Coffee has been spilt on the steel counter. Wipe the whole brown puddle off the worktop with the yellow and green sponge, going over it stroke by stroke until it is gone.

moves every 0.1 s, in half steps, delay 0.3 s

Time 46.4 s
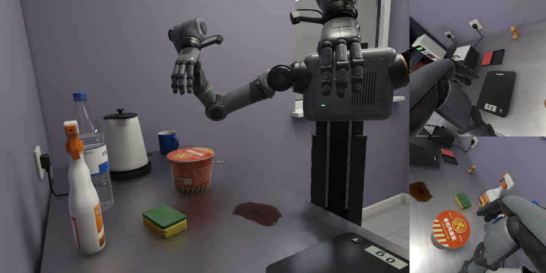C512 R489511480499600500468500405096t517487622i529606624m506607625r482607621e509537547 L560512389500600500532500595096t517513622i529394623m506393625r482393621e657479418

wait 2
R501500499501498501500
R499502496501494504500
R497502494501490507500
R497504491503486509500
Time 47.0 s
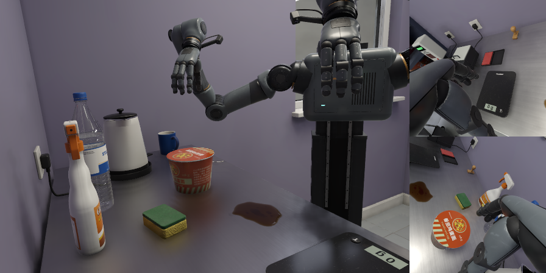C512 R489511480499600500468500405096t517487622i529606624m506607625r482607621e509537547 L560512389500600500532500595096t517513622i529394623m506393625r482393621e657479418

R497504489504482510500e496500490
R495504486504480513500e496500487
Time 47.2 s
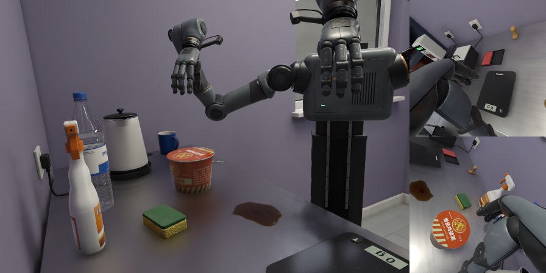C512 R488512480497600501471500404096t517487622i529606624m506607625r482607621e509537547 L560512389500600500532500595096t517513622i529394623m506393625r482393621e657479418

R493506482504476516500e497500489
R493508479505472517500e496498487
